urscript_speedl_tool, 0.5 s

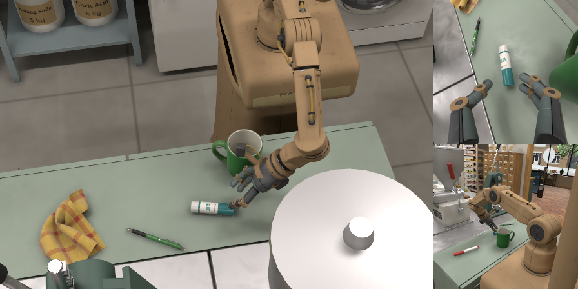R 28 1228 759, -64 77 -4, 20 21 96, 41, tips 0 -28 122, 10 28 123, -10 27 123. Camera 1295, -1 81 59, 100 1 0

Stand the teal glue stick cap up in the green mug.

speedl(in_tool([-0.004, 0.001, 0.002, 0.02, 0.08, -0.22]), a=5)
rq_move(156)
set_thumb([0.000, 0.000, 0.000])
set_index([0.000, 0.000, 0.000])
set_middle([0.000, 0.000, 0.000])
